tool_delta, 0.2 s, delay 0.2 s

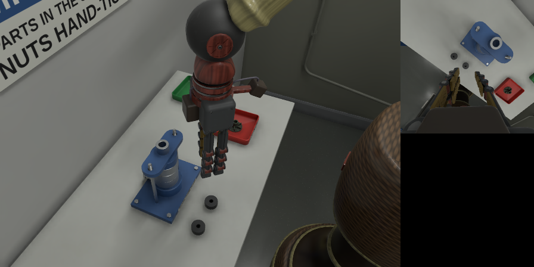R 17 494 392, -2 100 -1, -30 0 96, 41. Camera 670, 0 73 68, 100 0 0

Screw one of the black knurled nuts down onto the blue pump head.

R490492595501499419500
